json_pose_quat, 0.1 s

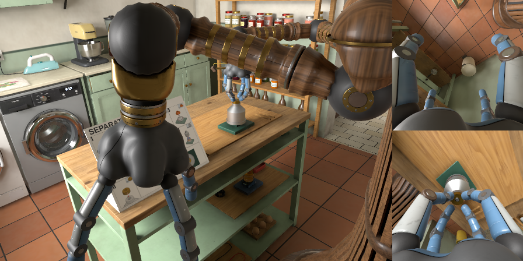R 574 -371 994, 2 0 -100, -24 -97 -1, 32, tips 0 -25 179, 26 0 179, 1 26 178, -26 0 179. L 374 636 1157, 13 7 -99, -30 -95 -10, 195, tips 0 110 179, 110 0 179, 0 -110 179, -110 0 179. Base. Camera 118 910 1491, 42 -79 -44, -89 -45 -6
{"right": {"position": [0.574, -0.371, 0.994], "rotation": [0.002, -0.993, 0.121, -0.011], "gripper": 0.032, "thumb": [0.000, -0.025, 0.179], "index": [0.026, 0.000, 0.179], "middle": [0.001, 0.026, 0.178], "ring": [-0.026, 0.000, 0.179]}, "left": {"position": [0.374, 0.636, 1.157], "rotation": [0.043, -0.985, 0.154, -0.059], "gripper": 0.195, "thumb": [0.000, 0.110, 0.179], "index": [0.110, 0.000, 0.179], "middle": [0.000, -0.110, 0.179], "ring": [-0.110, 0.000, 0.179]}, "base": [0.000, 0.000, 0.000]}

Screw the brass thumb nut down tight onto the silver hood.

{"right": {"position": [0.567, -0.369, 1.032], "rotation": [-0.003, -0.992, 0.121, -0.038], "gripper": 0.041, "thumb": [0.000, -0.032, 0.179], "index": [0.033, 0.000, 0.179], "middle": [0.001, 0.033, 0.178], "ring": [-0.033, 0.000, 0.179]}, "left": {"rotation": [0.043, -0.985, 0.153, -0.059]}}
